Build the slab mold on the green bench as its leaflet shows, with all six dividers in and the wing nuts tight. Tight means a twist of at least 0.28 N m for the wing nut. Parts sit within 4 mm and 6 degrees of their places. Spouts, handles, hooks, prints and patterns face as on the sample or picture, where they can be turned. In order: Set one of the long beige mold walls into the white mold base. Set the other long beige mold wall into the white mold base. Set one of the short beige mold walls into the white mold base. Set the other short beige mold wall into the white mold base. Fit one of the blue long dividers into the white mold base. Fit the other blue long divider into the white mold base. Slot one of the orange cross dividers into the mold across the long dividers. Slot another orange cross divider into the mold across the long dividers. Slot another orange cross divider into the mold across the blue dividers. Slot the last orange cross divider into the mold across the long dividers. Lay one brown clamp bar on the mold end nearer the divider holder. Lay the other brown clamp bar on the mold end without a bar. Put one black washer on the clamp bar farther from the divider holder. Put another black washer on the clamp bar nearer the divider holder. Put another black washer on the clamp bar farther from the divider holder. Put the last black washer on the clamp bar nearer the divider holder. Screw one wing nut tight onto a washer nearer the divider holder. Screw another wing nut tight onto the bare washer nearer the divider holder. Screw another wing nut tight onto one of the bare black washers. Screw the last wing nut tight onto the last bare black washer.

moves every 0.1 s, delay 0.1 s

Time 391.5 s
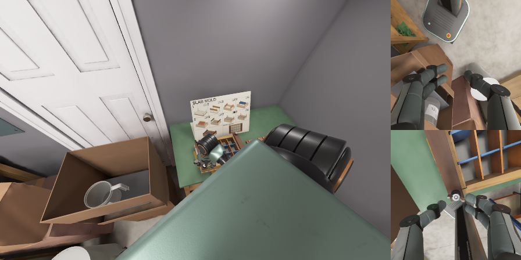C553 R513676318500600500600500497040t500471645i512528647m488528647e567626261 L432675217500600500460500408030t500524646i512477647m488477646e481612155

R505460480500505500500t500497500
R505464480499505500500
R504473484499504500500m500501500
R503482489500503500500
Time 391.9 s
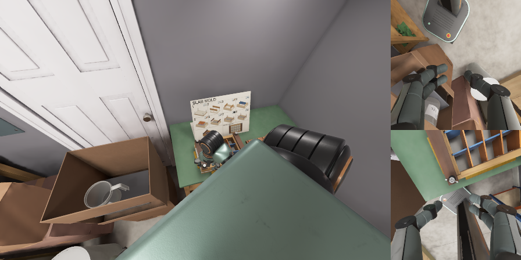C553 R515661311500600500600500490049t500466645i512533646m488532647e569625257 L432675217500600500460500408030t500524646i512477647m488477646e481613155

R501491495
hold
hold
R500500500
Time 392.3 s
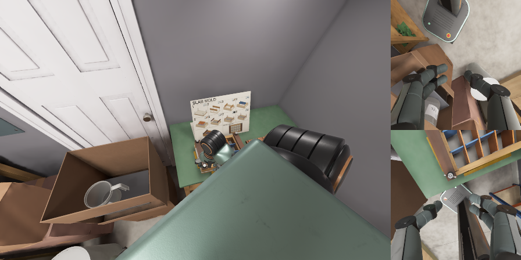C553 R516658308500600500599500488050t500466645i512533646m488533647e568624255 L432675217500600500460500408030t500524646i512477647m488477646e481613155

hold
hold
hold
hold
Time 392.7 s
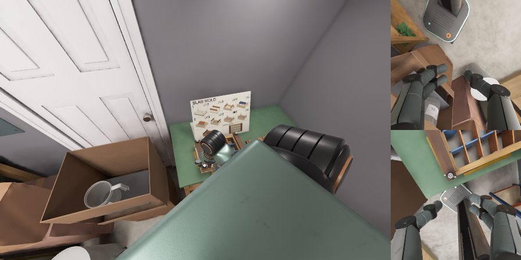C553 R516658308500600500599500488050t500466645i512533646m488533647e568624255 L432675217500600500460500408030t500524646i512477647m488477646e481613155

hold
hold
hold
hold
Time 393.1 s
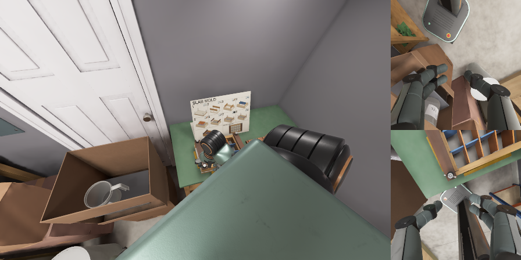C553 R516658308500600500599500488050t500466645i512533646m488533647e568624255 L432675217500600500460500408030t500524646i512477647m488477646e481612155

done
